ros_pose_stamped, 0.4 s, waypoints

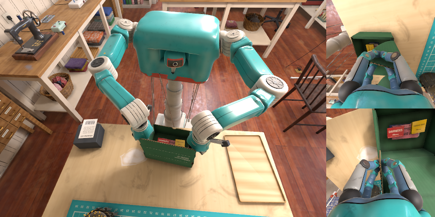R 527 -32 1087, -8 1 -100, 76 65 -6, 2, tips 0 -6 122, 7 0 122, 0 9 122, -6 0 122. L 523 183 1087, -9 0 -100, 70 71 -6, 0, tips 0 6 123, 6 0 122, 0 -8 123, -8 0 122. Base. Camera 775 121 1683, -56 -16 -81, -24 97 -2
right_pose: {position: {x: 0.5271, y: -0.0323, z: 1.0867}, orientation: {x: -0.417, y: -0.908, z: 0.014, w: 0.040}}
right_gripper: {position: 0.0017}
right_thumb: {thumb_x: 0.0000, thumb_y: -0.0065, thumb_z: 0.1221}
right_index: {index_x: 0.0070, index_y: 0.0000, index_z: 0.1220}
right_middle: {middle_x: 0.0000, middle_y: 0.0086, middle_z: 0.1220}
right_ring: {ring_x: -0.0065, ring_y: 0.0000, ring_z: 0.1221}
left_pose: {position: {x: 0.5233, y: 0.1831, z: 1.0873}, orientation: {x: -0.378, y: -0.925, z: 0.016, w: 0.041}}
left_gripper: {position: 0.0004}
left_thumb: {thumb_x: 0.0000, thumb_y: 0.0057, thumb_z: 0.1225}
left_index: {index_x: 0.0064, index_y: 0.0000, index_z: 0.1225}
left_middle: {middle_x: 0.0000, middle_y: -0.0082, middle_z: 0.1226}
left_ring: {ring_x: -0.0084, ring_y: 0.0000, ring_z: 0.1225}
base: {forward: 0.0000, left: 0.0000, turn_left: 0.000}

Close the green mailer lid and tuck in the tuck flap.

right_pose: {position: {x: 0.5075, y: -0.0278, z: 1.0762}, orientation: {x: -0.464, y: -0.884, z: -0.023, w: -0.051}}
right_gripper: {position: 0.0000}
right_thumb: {thumb_x: -0.0010, thumb_y: 0.0215, thumb_z: 0.0981}
right_index: {index_x: -0.0310, index_y: 0.0010, index_z: 0.0830}
right_middle: {middle_x: -0.0020, middle_y: -0.0273, middle_z: 0.0870}
right_ring: {ring_x: 0.0295, ring_y: 0.0010, ring_z: 0.0851}
left_pose: {position: {x: 0.5089, y: 0.1752, z: 1.0807}, orientation: {x: -0.297, y: -0.955, z: -0.007, w: -0.016}}
left_gripper: {position: 0.0000}
left_thumb: {thumb_x: 0.0000, thumb_y: -0.0230, thumb_z: 0.0968}
left_index: {index_x: -0.0306, index_y: 0.0010, index_z: 0.0805}
left_middle: {middle_x: 0.0000, middle_y: 0.0297, middle_z: 0.0846}
left_ring: {ring_x: 0.0297, ring_y: 0.0010, ring_z: 0.0844}
